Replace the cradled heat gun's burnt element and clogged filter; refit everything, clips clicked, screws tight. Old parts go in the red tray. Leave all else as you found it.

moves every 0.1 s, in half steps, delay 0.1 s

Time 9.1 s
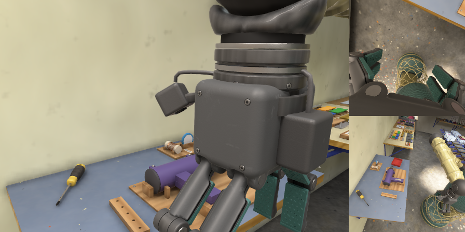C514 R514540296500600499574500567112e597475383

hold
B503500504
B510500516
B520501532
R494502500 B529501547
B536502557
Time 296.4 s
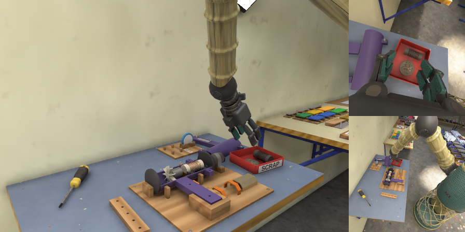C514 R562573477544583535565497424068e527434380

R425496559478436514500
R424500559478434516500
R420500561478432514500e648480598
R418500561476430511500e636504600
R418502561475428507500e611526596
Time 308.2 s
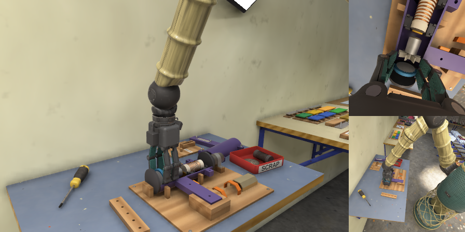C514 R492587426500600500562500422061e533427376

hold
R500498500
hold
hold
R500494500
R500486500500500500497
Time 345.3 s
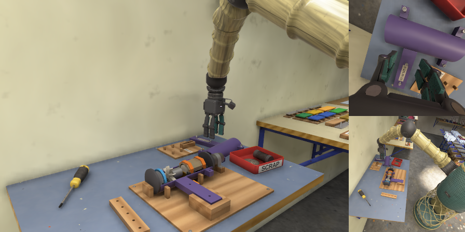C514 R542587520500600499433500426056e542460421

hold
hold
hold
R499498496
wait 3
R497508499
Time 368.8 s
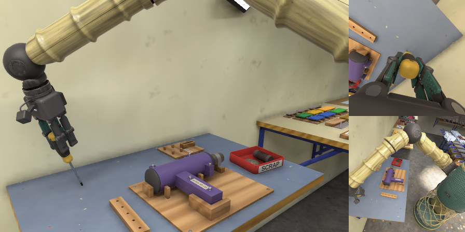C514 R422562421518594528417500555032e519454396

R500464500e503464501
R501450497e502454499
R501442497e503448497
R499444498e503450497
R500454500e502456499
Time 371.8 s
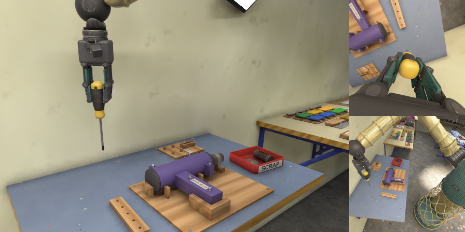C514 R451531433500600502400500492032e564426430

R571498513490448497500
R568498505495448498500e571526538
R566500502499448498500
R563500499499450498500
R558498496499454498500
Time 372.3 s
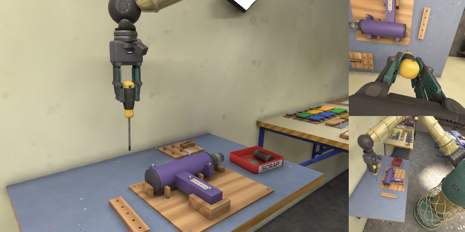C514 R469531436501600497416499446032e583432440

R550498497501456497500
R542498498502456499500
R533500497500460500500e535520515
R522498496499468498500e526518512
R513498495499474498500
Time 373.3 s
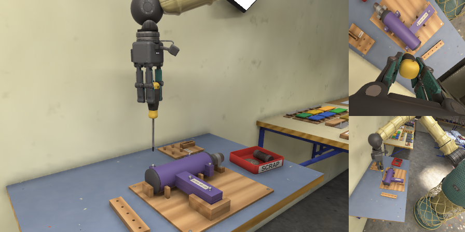C514 R482532435503600498456500410032e594438444

R499506498
R499506498
R499504498
hold
R501500497
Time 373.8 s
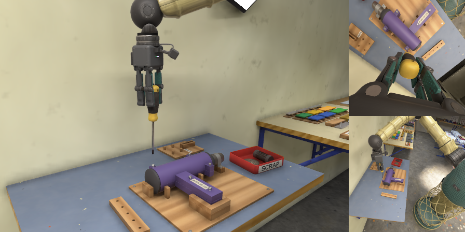C514 R482534435503600498456500410032e594438445

R501500497
hold
hold
R504516492
R507532489
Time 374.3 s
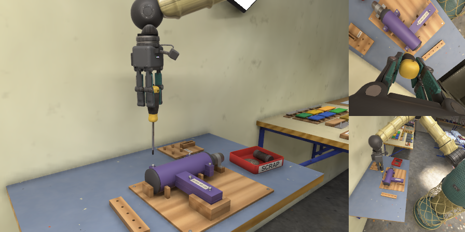C514 R482536435503600498456500410032e594438445

R506534492
R502528495
R499520498
R499512498
R499506498
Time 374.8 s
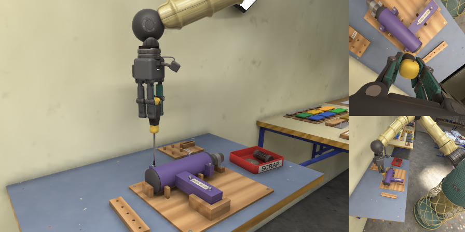C514 R483543434503600498456500410032e592440445

hold
hold
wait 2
R500502500
R500506500
R499510498
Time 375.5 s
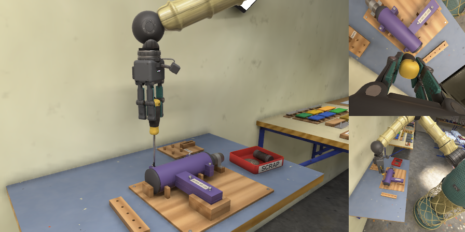C514 R483544434503600498456500410032e592440445

R499510498
R499498498
hold
hold
hold
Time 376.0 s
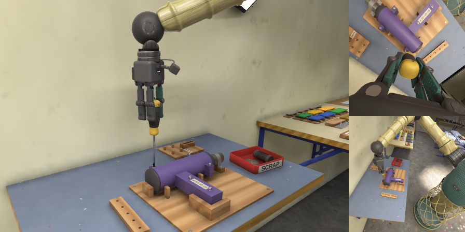C514 R482544434503600498456499410032e592440445

R501498497
hold
R499500498
R499504498
R499508498
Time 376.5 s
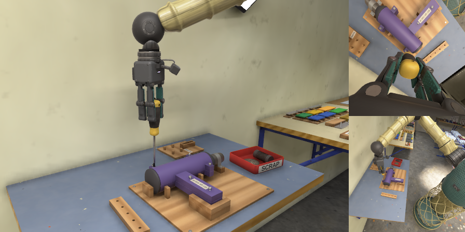C514 R483544434503600498456500410032e591440445

R499498498
hold
hold
hold
hold
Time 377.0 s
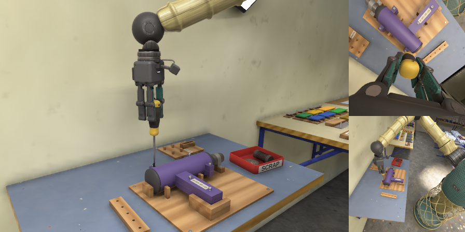C514 R483544434503600498456499410032e592440445

hold
R499490498
R500484500
R496484506
R491490510
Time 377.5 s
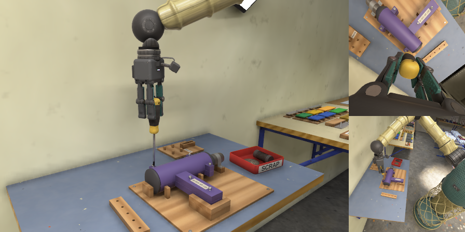C514 R482542434503600498456499410032e592439445

R492498507
hold
R502506499
R501506497
R499506498
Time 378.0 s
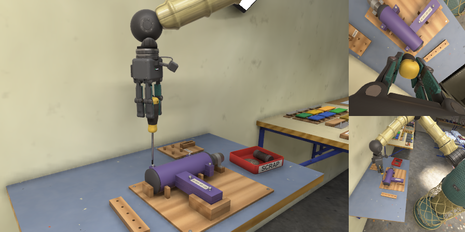C514 R482543435503600498456500410032e591440445

hold
hold
hold
R499504504498528501500
R498504507497560499500
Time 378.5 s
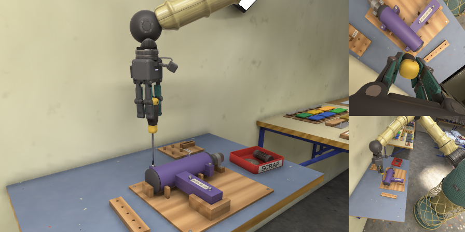C514 R481543436504600497450500414032e590439445

R501504508497586499500e502490495
R506502504498600501500e511486494
R510502503501608502500
R511502500501610502500e510470488
R508502499499610503500
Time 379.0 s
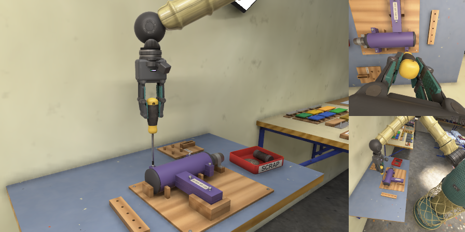C514 R483544438501600495401500487032e591433442

R508502497499610503500
R507502495499610503500
R506502492499610503500e493450469
R505502490499610503500e486448462
R505502490499610503500e477440453
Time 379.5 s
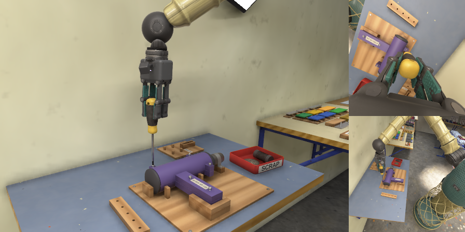C514 R486544436496600496436500577032e588420434

R503502490499610503500e465436444
R500502487501612502500e449434435
R499500485500610500500e438434427
R498500488500590500500e443446436
R497500492498566501500e455466452
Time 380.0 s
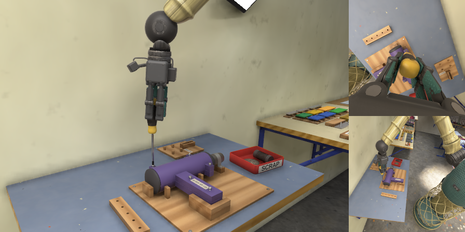C514 R486544434494600502528499596032e576404417

R499500496498536501500e476484475
hold
R499500498498502501500
hold
R499500498500502500500
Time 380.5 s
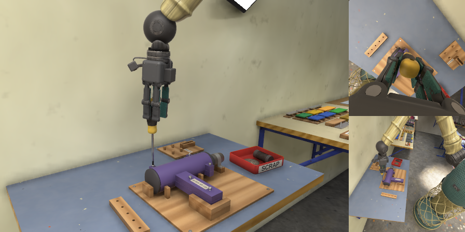C514 R486544434495600503544500590032e572401413

R500502494501526504500
R500504489505556507500
R493504487506586504500
R487504488503608501500e406470404
R482504492500618500500
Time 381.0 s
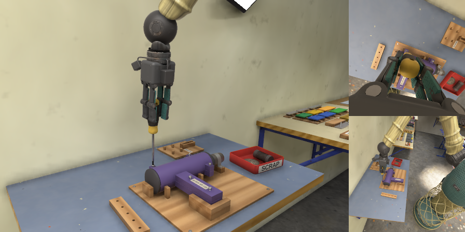C514 R485544431497600509587499550032e558394396

R484504497501620502500
R485504499501620504500
R484504502501620502500e421512427
R485504505501622502500e423518434
R488504508501622502500e427522439
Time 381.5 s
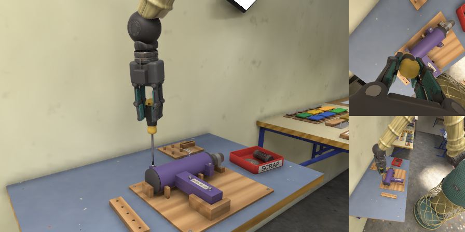C514 R481544432507600506583498444032e536395376

R491504510503620501500e432528446
R493504511502620499500e436532451
R496506512502622499500e440532456
R500506511502618499500
R501506508502596499500
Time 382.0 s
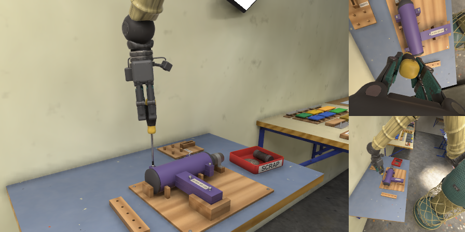C514 R480544435508600497487498401032e521402365

R502506506499568498500
R501506502499536498500
hold
hold
R501506497498502501500
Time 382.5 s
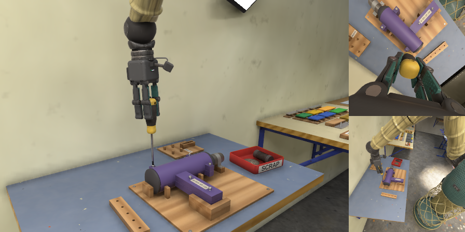C514 R480544436508600495457499410032e517405361

hold
R499504498
R501496497
R501484497501494502500
R500482494501456502500
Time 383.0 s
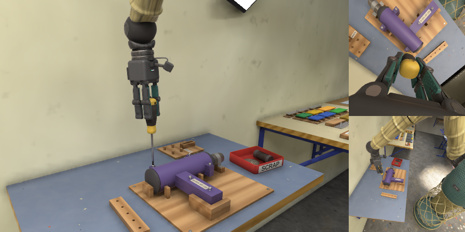C514 R480543436507600495458499409032e518404360

R498488488500412500500
R499498485500390500500e549470536
R500500487500386500500e556468544
R504498488500384500500e559470547
R508496487500384500500e562474548
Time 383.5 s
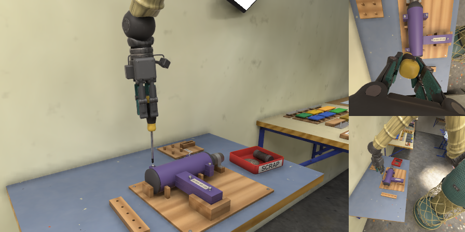C514 R480542433507600503550499413032e530396369

R510498488500386500500e568478554
R512498492502386499500e571482562
R513498495500386500500
R512498498500386500500
R515500499500384500500
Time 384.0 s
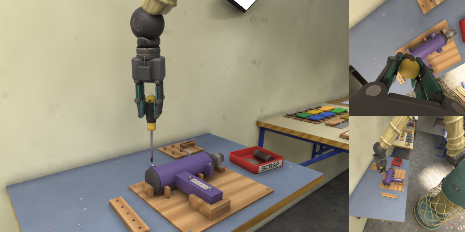C514 R483542431500600508600500502032e549392386

R513498502502384499500e589512587
R513500506502386499500e594524596
R510498509500386500500e595536600
R510500511500384500500e594548602
R507500513502386499500e591560599
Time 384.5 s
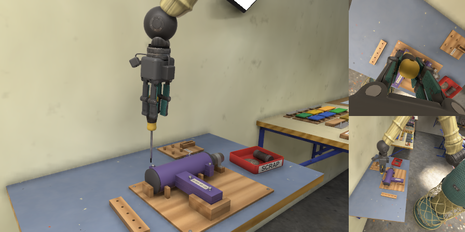C514 R486542433492600504545500589032e574399411

R502500512502388499500e583570596
R500498513502390499500e573576586
R498498511500392500500
R495500510500394500500
R493500509501394502500
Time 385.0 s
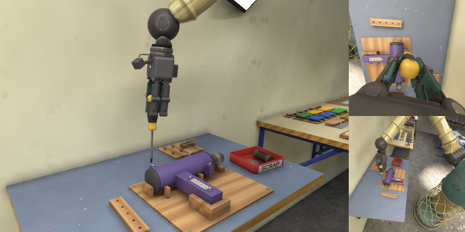C514 R486541437492600496447500585032e592419433

R491500505503394501500e521566546
R489498504502394499500e509560537
R488498502502394499500e499550528
R487500500500394500500e493542522
R488498496500392500500e487536517
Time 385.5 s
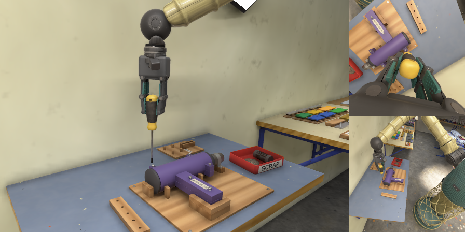C514 R483542438499600491400499503032e593433442

R487498494501392502500e484532514
R488498491501390502500e483526511
R489498493502392499500e482522509
R493498492502408499500e485518505
R495500491500430500500
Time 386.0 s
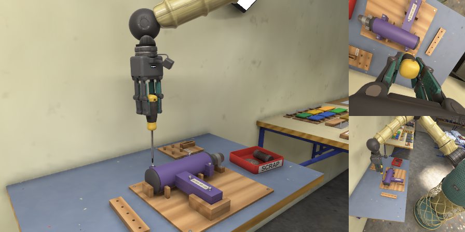C514 R480541437506600494441499419032e589440445

R498502494500460500500
R499506498
R499510498
R501512497
hold
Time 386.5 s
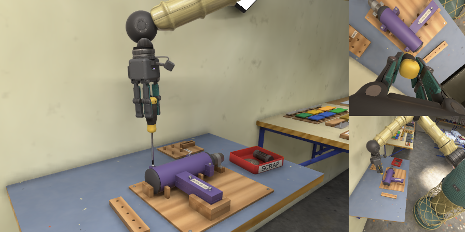C514 R480544436507600495456499410032e588441445

hold
R499500498
hold
R500500500500508500500
R503502503501546502500
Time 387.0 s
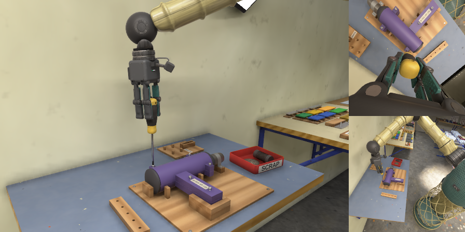C514 R480544436507600495454499411032e588441445

R506504506501590502500e512490498
R509506507500610500500e516486496
R511506507498610501500e519482493
R511506502498608501500e520476491
R513506500501608502500e519472489
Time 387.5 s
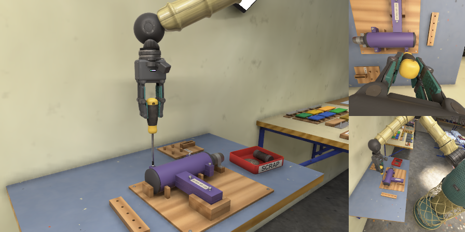C514 R483544438501600491401499483032e592436443

R513506495499606503500
R511506494499606503500
R508506493498606501500
R507506489498606501500e488448466
R506506487499606503500e481442460
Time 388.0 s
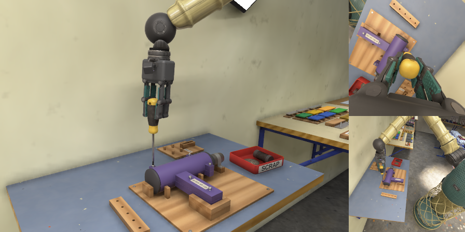C514 R486544437494600495431499572032e592423436

R504506488499606503500e467434450
R502506487499604503500e453432440
R499506485498606501500e438428427
R496506484498612501500e420428414
R494506483498616501500e409434407
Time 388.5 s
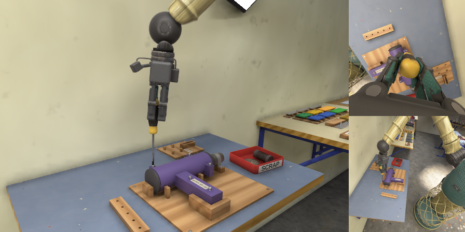C514 R487544434491600503523499597032e579404419

R490506484497618499500e401444402
R488504485497620499500e398458400
R485506488497622499500e400472404
R484506491498622501500e404484411
R483506493497620503500
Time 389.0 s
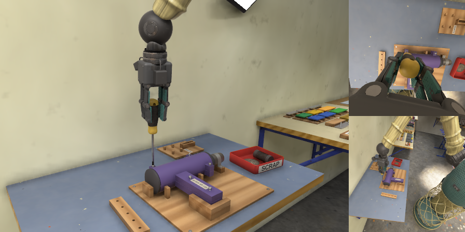C514 R484544431500600509597498522032e553394392

R482506498497620503500
R484506502499620503500
R485506505499622504500e429516438
R488506508501622504500e434522447
R491506512501620502500e437526450
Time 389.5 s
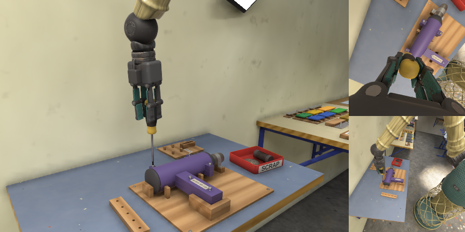C514 R480544432508600504562498422032e533396374

R494506513501622502500e438528452
R496506512503622501500e439530454
R500506513502620499500e442532457
R501506510502598499500e454528466
R501506504501552497500e474518480
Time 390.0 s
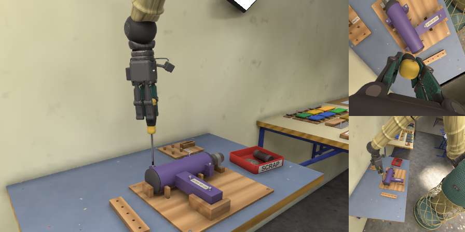C514 R480544436507600495462498407032e520403364

hold
hold
R501506497500500500500
R503502497501500502500
R504490494501500504500
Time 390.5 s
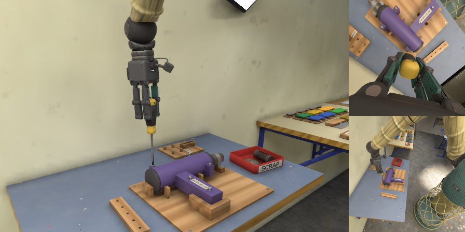C514 R480544436507600496456499410032e519403363

R504484492503478503500
R500486489501432502500
R500494489500398500500
R500500489500386500500e556474550
R502500489500384500500e561474557
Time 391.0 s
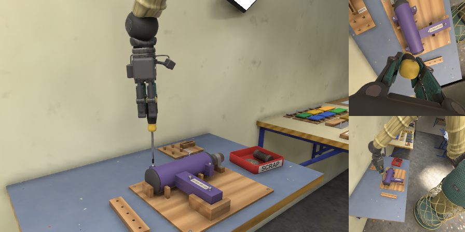C514 R480542434506600501519500402032e529397368

R505498490500386500500e563478556
R507496491500386500500e563484558
R508498493500386500500e567488563
R511498494499384498500e569492569
R511500496499384498500e572498572
